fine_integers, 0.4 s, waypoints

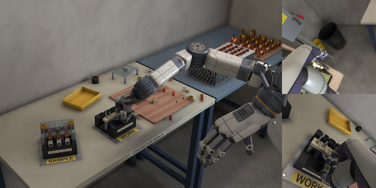R 688 -291 70, 2 -3 -100, 57 -82 4, 11, tips 15 28 124, 16 64 126, 6 45 63, -10 43 56, -22 42 51. L 527 337 390, 0 0 -100, -100 0 0, 96, tips 15 12 123, 21 -106 124, 4 -106 125, -13 -107 122, -28 -104 102. Base. Camera 836 896 904, -16 -84 -51, -99 17 3
68843,-29074,6969,29685,9219,198,1149,1510,2831,12398,1607,6416,12551,647,4544,6300,-981,4275,5587,-2171,4158,5115,52666,33679,39001,22212,-22202,1,9600,1506,1202,12308,2108,-10566,12423,400,-10619,12530,-1252,-10691,12154,-2812,-10437,10222,0,0,0

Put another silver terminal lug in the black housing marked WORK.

68795,-29105,8798,29705,9155,192,1218,1517,2662,12398,1563,6681,12541,648,4455,6685,-971,4181,5894,-2194,4079,5402,52665,33682,39004,22213,-22202,2,9600,1506,1202,12308,2108,-10566,12423,400,-10619,12530,-1252,-10691,12154,-2813,-10437,10222,-1,1,3
